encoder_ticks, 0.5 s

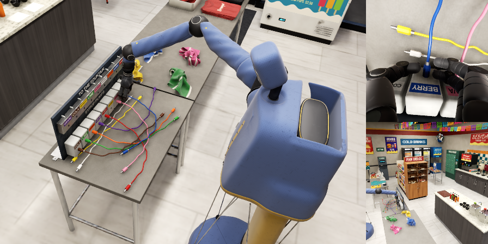R joints 97 42 -124 74 -58 9 34, 917 -461 62, 10 0 -100, -2 100 -1, 25, tips 0 -24 158, 15 23 160, -15 23 160. Torso joints 762. Base. Camera 151 1082 1547, 16 -69 -71, -95 -30 8
3156,2524,636,2892,1383,2152,2429,25,0,-24,158,15,23,160,-15,23,160,762,0,0,2048

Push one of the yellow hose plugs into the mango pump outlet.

3188,2587,667,2989,1288,2148,2660,26,0,-25,159,15,24,160,-15,22,160,762,0,0,2048
